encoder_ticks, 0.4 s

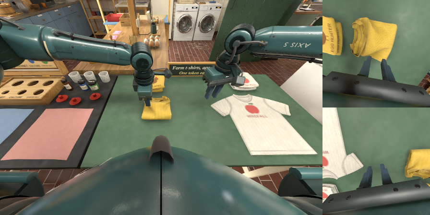R joints 113 49 -111 109 -77 82 -138, 437 -210 144, 1 1 -100, -25 97 1, 23. L joints 106 24 -108 104 94 -75 -10, 442 58 106, 12 0 -99, -99 -2 -12, 29. Torso joints 353. Base. Head 0 50. Camera 106 0 456, 64 0 -77, 0 -100 0
3336,2600,785,3285,1175,2976,479,23,3252,2320,823,3236,3123,1199,1931,29,353,0,0,2048,2047,2616

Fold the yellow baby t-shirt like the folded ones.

3403,2748,763,3402,1175,3021,493,28,3228,2275,793,3311,3017,1239,2077,34,353,0,0,2048,2048,2616
